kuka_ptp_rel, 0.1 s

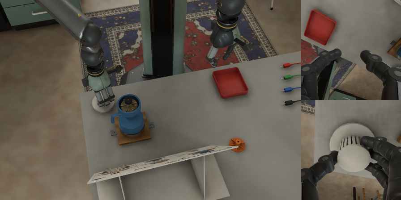R joints 108 30 -125 107 -61 7 125, 506 -173 46, 0 -1 -100, 78 62 0, 43, tips 0 -26 143, 23 24 145, 0 34 147, -23 24 145. L joints 144 40 -131 112 -73 35 -72, 488 251 278, 0 0 -100, 71 -70 0, 30, tips 0 25 145, 23 -102 129, 0 -23 147, -23 -102 129. Torso joints 648. Base. Camera 1291 155 1135, -58 -10 -81, -13 99 -3

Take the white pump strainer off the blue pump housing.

R: PTP_REL {A1 -0.23, A2 -0.02, A3 -0.06, A4 -0.14, A5 0.14, A6 -0.26, A7 0.05}
R: GRIP(27.5)
R: SET_thumb({thumb_x 0.0, thumb_y -10.5, thumb_z 5.1})
R: SET_index({index_x 0.0, index_y 4.6, index_z 1.2})
R: SET_middle({middle_x 0.0, middle_y 9.1, middle_z 2.6})
R: SET_ring({ring_x 0.0, ring_y 5.0, ring_z 1.3})
L: PTP_REL {A1 -0.07, A2 -0.08, A3 -0.01, A4 -0.11, A5 0.02, A6 0.02, A7 -0.03}
L: GRIP(30.8)
